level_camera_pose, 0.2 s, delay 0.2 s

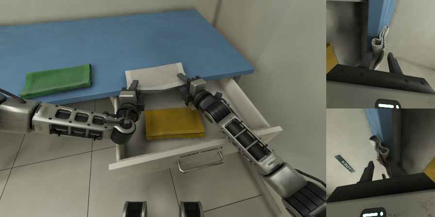R 69 399 451, -46 17 87, 4 98 -17, 40. L -103 400 411, 5 17 98, -3 -98 17, 42. Base. Head 0 52. Camera 1222, 0 79 62, 100 0 0
R517600363454517587504598483040 L474600353505517598497402517042 B500500500 E500500

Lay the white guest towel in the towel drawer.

R518600361454517587504598483030 L475600351505517598497402517030
